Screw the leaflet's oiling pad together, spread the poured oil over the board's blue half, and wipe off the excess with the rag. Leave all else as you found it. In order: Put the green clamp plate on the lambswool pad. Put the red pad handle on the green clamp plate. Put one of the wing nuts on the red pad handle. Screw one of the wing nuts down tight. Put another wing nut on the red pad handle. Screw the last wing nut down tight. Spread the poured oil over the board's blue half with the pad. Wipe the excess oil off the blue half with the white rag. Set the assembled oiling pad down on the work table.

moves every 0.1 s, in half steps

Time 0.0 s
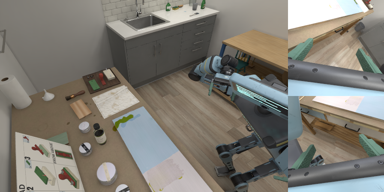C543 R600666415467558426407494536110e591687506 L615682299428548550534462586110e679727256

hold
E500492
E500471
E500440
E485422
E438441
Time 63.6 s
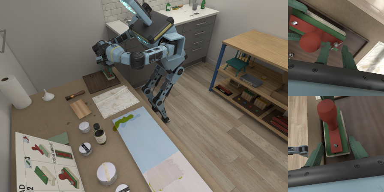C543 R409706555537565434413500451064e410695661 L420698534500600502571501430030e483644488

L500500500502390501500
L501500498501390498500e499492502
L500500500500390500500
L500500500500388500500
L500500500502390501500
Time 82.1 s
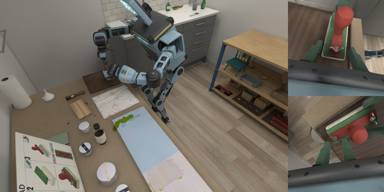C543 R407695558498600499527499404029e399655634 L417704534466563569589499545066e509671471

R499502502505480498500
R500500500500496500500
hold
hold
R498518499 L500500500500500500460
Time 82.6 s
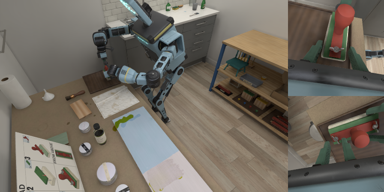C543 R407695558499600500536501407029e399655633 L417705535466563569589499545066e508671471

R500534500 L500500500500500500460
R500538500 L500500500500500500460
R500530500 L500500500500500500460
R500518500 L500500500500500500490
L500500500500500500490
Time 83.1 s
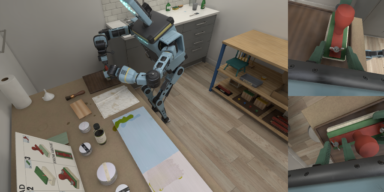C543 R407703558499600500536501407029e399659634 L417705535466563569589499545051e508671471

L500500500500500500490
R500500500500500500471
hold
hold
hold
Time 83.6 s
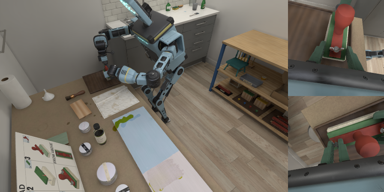C543 R407703558499600500536501407012e399659634 L417705535466563569589499545051e508671471

R500500500500508500500
R500500500500544500500
R500500500500582500500
R500500500500598500500
R500500500500602500500
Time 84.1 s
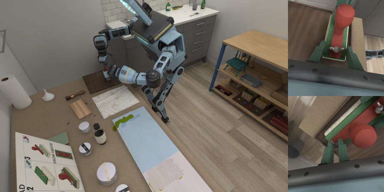C543 R407703558499600501486501401012e399660633 L417705535466563569589499545051e508671471

R500500500500602500500
R500500500500602500500
R500500500500604500500
R500500500500604500500e500500500
R500498500500602500500e497482501
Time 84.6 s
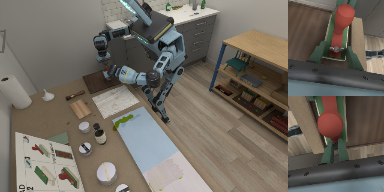C543 R407703558500600501410500456012e400661633 L417705535466563569589499545051e508671471

R500498500500602500500e497476503
R500498500499602502500
R500500500499602502500
R500500500500604500500
R500498500500602500500
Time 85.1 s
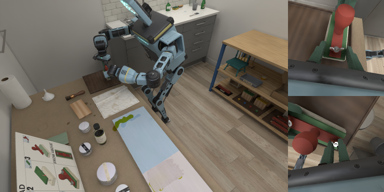C543 R407703558500600501413499550012e399659634 L417705535465563569589499545051e508671471

R500498500500602500500
R500500500499604502500
R500500500499604502500
R500498500500602500500
R500498500500602500500
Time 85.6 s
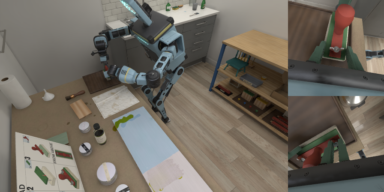C543 R407703558499600501492499600012e400661633 L417705535465563569589499545051e508671471

R501500498500602500500e497482501
R500500500500604500500 Le501492498
R500498500500604500500
R500498500500602500500
R500500500500594500518
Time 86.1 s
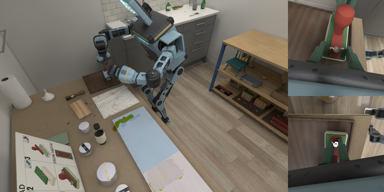C543 R407703558500600501578500563012e399660633 L417705535465563570589499545051e508670471

R500498500500560500500
hold
R500500500
R500498500500500500500
R500484500
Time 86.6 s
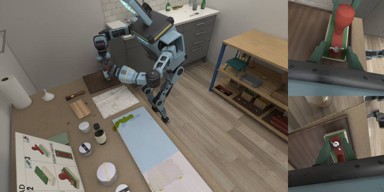C543 R407702558500600501591500540030e400660633 L417705535465563569589499545051e508670471

R500470500500492500500
R500476500500454500500
R500492500500412500500
R500500500500392500500e498488504
R500500500500390500500
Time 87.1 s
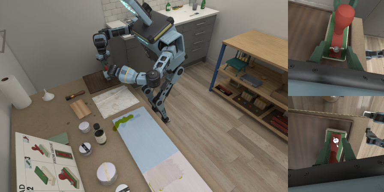C543 R407698558500600501557500582030e399657633 L417705535465563569589499545051e508670471

R500500500500390500500
R500500500500390500500
R500500500500390500500
R500500500500390500500
R500500500500388500500
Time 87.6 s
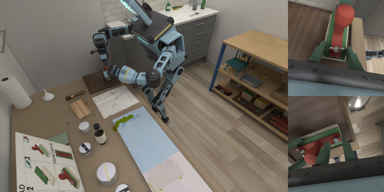C543 R407698558500600501457499590030e399656633 L417705535465563569589499545051e508670471

R500500500500390500500
R500500500500390500500
R500500500500390500500
R500500500500390500500
R500500500500390500500
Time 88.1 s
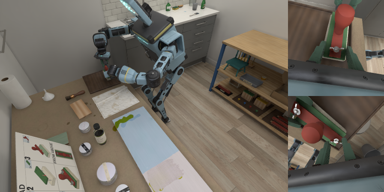C543 R407698558499600501400499509030e399655633 L417705535465563569589499545051e508670471

R500500500500388500500
R500500500500390500500e499490502
R500500500500390500500
R500500500500390500500
R500500500500388500500
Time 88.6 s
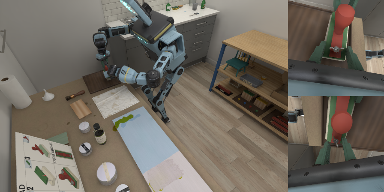C543 R407698558499600500442500418030e399654634 L417705535465563569589499545051e508670471

R500500500500388500500
R500500500500390500500
R500500500501390498500
R500500500500390500500
R500500500500388500500
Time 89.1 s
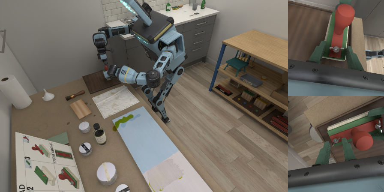C543 R407698558499600500542500409030e399654634 L417705535465563569589499545051e508670471

R500500500502388501500
R500500500502390501500
R500500500500390500500
R500500500500398500500
R500500500500436500500
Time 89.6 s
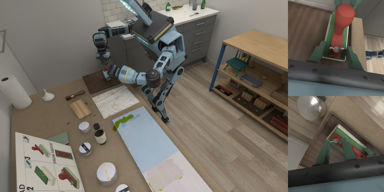C543 R407698558499600500599501489030e399654634 L417705535465563569589499545051e508670471

R500498500500476500500
hold
R500500500
R500504500
R500520500e500504500
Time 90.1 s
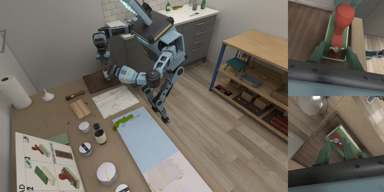C543 R407698558499600500600501499030e399654634 L417705535465563569589499545051e508670471

R500532500e499508506
R500524500
hold
hold
R500500500500500500470
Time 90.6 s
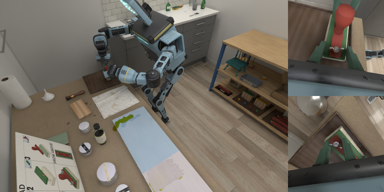C543 R407703558499600500600501499030e399655634 L417705535465563569589499545051e508670471

hold
hold
hold
R500500500500508500500
R500500500500544500500
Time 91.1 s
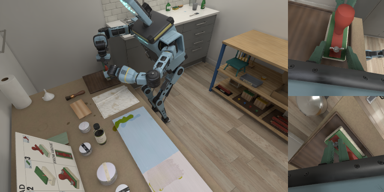C543 R407703558499600501600501497012e399655634 L417705535465563569589499545051e508670471

R500500500500582500500
R500500500500598500500
R502500501500602500500
R502500501500604500500
R500500500500604500500
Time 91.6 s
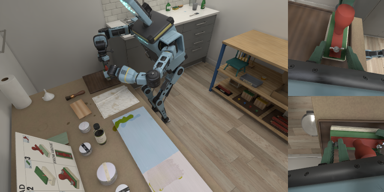C543 R407703558499600501568501427012e399656634 L417705535466563570589499545051e508670471

R500500500500602500500
R500500500500602500500
R500500500500604500500
R501500498500604500500
R501500498500602500500
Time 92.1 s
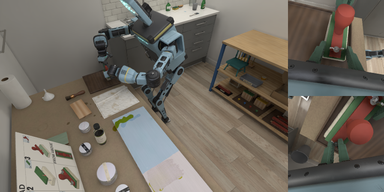C543 R407703558500600501468501405012e399658634 L417705535466563570589499545051e508670471

R500500500500602500500
R500500500500604500500
R500500500500604500500
R500500500500604500500
R501500498500604500500e500498500
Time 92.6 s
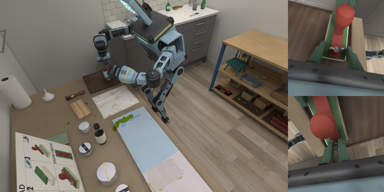C543 R407703558500600501404500473012e399659634 L417705535465563569589499545051e508670471

R501500498500602500500
R501500498500602500500
R500500500500604500500
R500500500500604500500
R500500500500604500500
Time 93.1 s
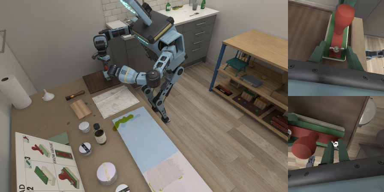C543 R407703558500600500424500564012e399660634 L417705534465563569589499546051e508670471

R500500500500604500500
R500500500500604500500
R500500500500602500500e500498496
R500500500500604500500e497480501
R500500500500604500500
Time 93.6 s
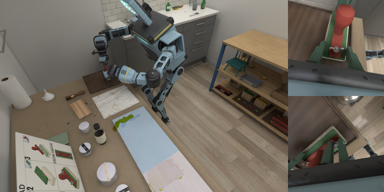C543 R407703558500600500511500599012e399660634 L417705535465563569589499545051e508670471

R500500500500602500500
R500500500500602500500
R500498500500604500500
R500498500500598500518
R500498500500560500500
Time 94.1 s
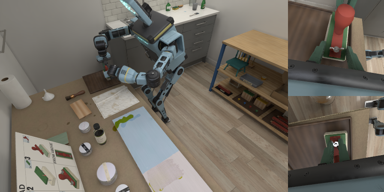C543 R407703558499600500587500548020e400661633 L417705535466563569589499545051e508670471

R500500500
hold
R500498500500500500500
R500484500
R500470500500492500500
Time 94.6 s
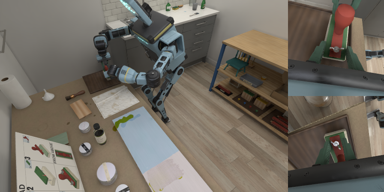C543 R407701558499600500592500540030e400660633 L417705535466563569589499545051e508670471

R500476500500454500500
R500492500500412500500e498482499
R500500500500394500500e498490504
R500500500500390500500
R500500500500390500500
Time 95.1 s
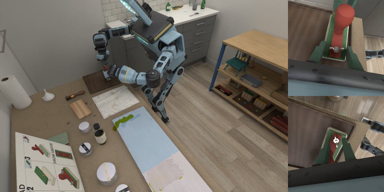C543 R407698558500600500539500592030e399657633 L417705535466563569589499545051e508670471

R500500500500390500500
R500500500500390500500
R500500500500390500500
R500500500500388500500
R500500500500388500500
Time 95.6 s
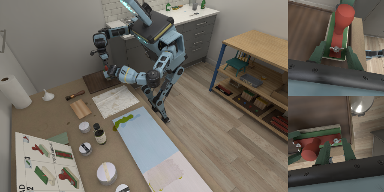C543 R407698558500600500448500586030e399656633 L417705535466563569589499545051e508670471

R500500500500390500500
R500500500500390500500
R500500500500390500500
R500500500500390500500e499490502
R500500500500388500500
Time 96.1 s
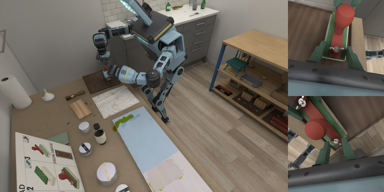C543 R407698558500600501400500498030e399655633 L417705535466563569589499545051e508670471

R500498500500390500500
R500500500500390500500
R500500500500388500500
R500500500500390500500
R500500500500390500500
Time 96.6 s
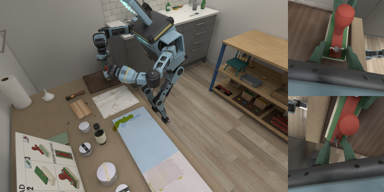C543 R407698558499600501461500408030e399654633 L417705535466563569589499545051e508670471

R500500500500390500500
R500500500500390500500
R500500500500388500500
R500500500500388500500
R500500500500390500500
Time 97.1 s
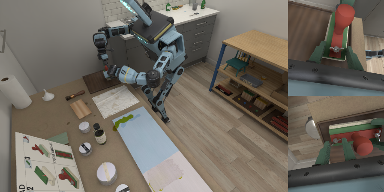C543 R407698558499600500560501420030e399654634 L417705535466563569589499545051e508670471

R500500500500390500500
R500500500502390501500e500490500
R500500500502398501500
R500500500500436500500
R500500500500476500500
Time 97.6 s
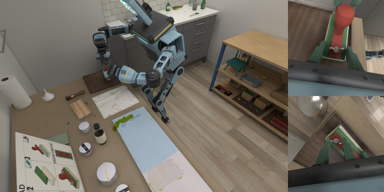C543 R407698558499600500600501497030e399653634 L417705535466563569589499545051e508670471

R500500500500496500500
hold
R500504500
R500518500
R500532500
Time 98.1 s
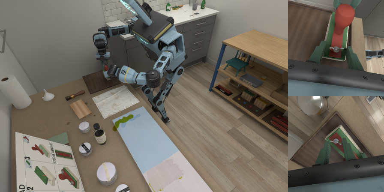C543 R407700558499600500600501499030e399654634 L417705535466563569589499545051e508670471

R500524500
R499508502
hold
R500500500500500500470
hold
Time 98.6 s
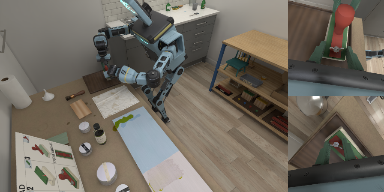C543 R407703558499600501600501499030e399656634 L417705535466563569589499545051e508670471

hold
hold
hold
hold
R500500500500508500500
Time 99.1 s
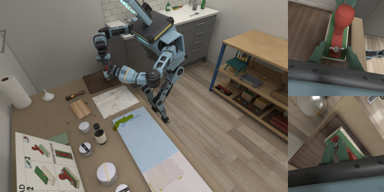C543 R407703558499600501600501499012e399656634 L417705535465563569589499545051e508670471

R500500500500546500500
R500500500500588500500
R500500500500606500500
R500500500500610500500
R500500500500610500500
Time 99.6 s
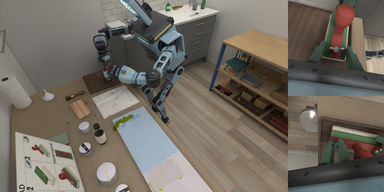C543 R407703558499600501579501438012e399657634 L417705535465563569589499545051e508670471

R500500500500610500500
R500500500500610500500
R500500500500612500500
R500498500500612500500e499498502
R500498500500610500500
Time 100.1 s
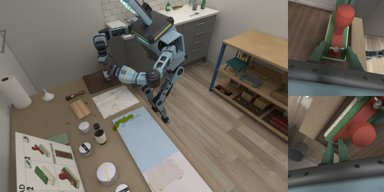C543 R407703558500600501475501403012e399658634 L417705535466563569589499545051e508670471

R500500500500610500500
R501500498500612500500
R500500500500610500500
R500498500500610500500
R500498500500612500500
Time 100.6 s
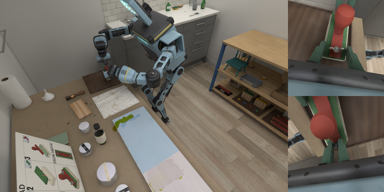C543 R407703558500600501407500462012e399659634 L417705535465563569589499545051e508670471

R500498500500612500500
R501500498500610500500
R501500498500610500500
R500500500500610500500
R500498500500610500500
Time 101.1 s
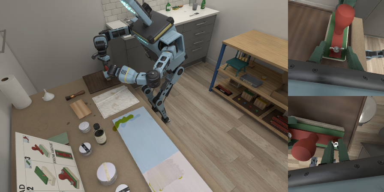C543 R407703558500600500428500569012e400661634 L417705535465563569589499546051e508670471

R500498500500610500500
R500498500500612500500e499494502
R500500500500612500500e497478503
R500498500500610500500
R500498500500610500500
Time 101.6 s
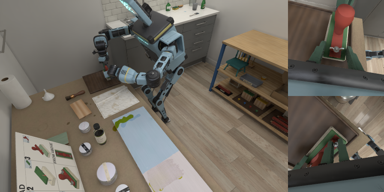C543 R407703558499600500524500597012e399659634 L417705535465563569589499546051e508671471

R500498500500610500500
R500500500500610500500
R500500500500604500518
R500498500501564498500
R500498500501522498500
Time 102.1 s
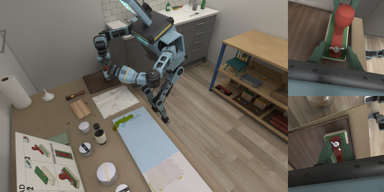C543 R407703558500600501591500542030e400661633 L417705535465563569589499545051e508670471

R500500500500504500500
R500498500
R500484500
R500470500500492500500
R500476500500454500500e498478499
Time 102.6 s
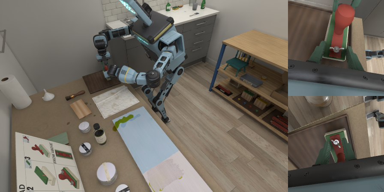C543 R407701558500600500591500541030e399660633 L417705535465563569589499545051e508671471

R500492500500412500500
R500500500500394500500
R500500500500390500500
R500500500500388500500
R500500500500388500500
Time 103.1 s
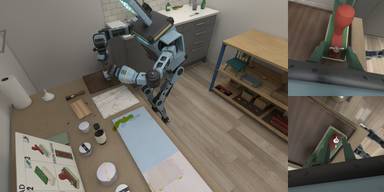C543 R407699558500600501518499598030e399657633 L417705535465563569589499545051e508670471

R500500500500390500500
R500500500500390500500
R500500500500390500500
R500500500500390500500
R500500500500390500500
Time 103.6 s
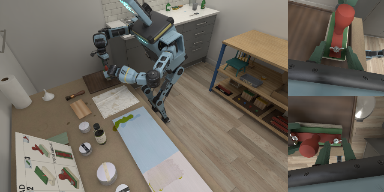C543 R407699558499600501424499565030e399656633 L417705535465563569589499545051e508670471

R500500500500390500500
R500500500500390500500e499488502
R500500500500390500500
R500500500500388500500
R502502501501390498500
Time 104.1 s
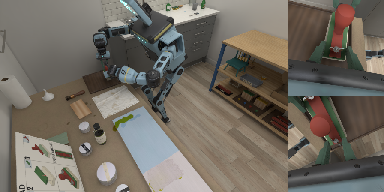C543 R407698558499600501403499477030e399655633 L417705535466563569589499545051e508670471

R500500500500390500500
R500500500498388499500
R500500500500390500500
R500500500500390500500
R500500500500388500500
